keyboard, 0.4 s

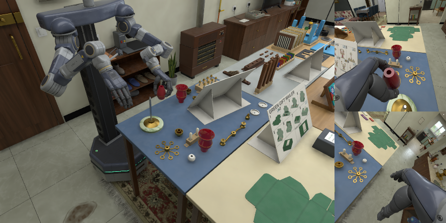R -208 566 798, 0 100 -1, 75 -1 -66, 96, tips 15 -12 123, 21 106 124, 4 106 125, -13 107 122, -28 104 102. L -34 678 1003, -14 86 -48, -96 0 28, 46, tips 15 -15 124, 24 -75 125, 6 -76 125, -10 -42 56, -22 -42 51. Base. Camera 917, 0 63 78, 100 0 0

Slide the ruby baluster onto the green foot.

L> a54 r19 w5 e7 x15
